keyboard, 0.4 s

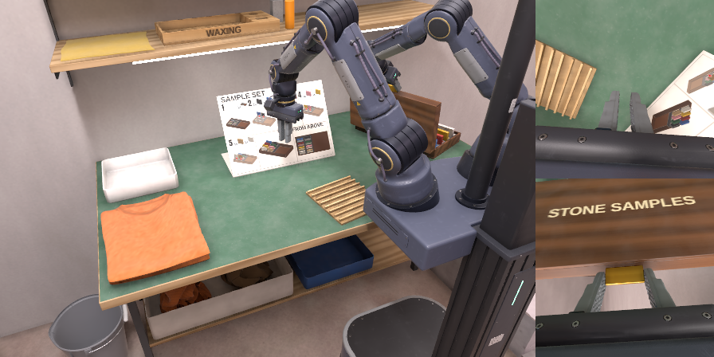R 442 533 1419, 55 68 48, -66 0 75, 49. L 34 592 1145, -1 100 1, -78 -1 63, 14. Base. Camera 1614, -2 55 84, 100 4 0

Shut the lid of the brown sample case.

R> d63 w54 i4 l5 x8
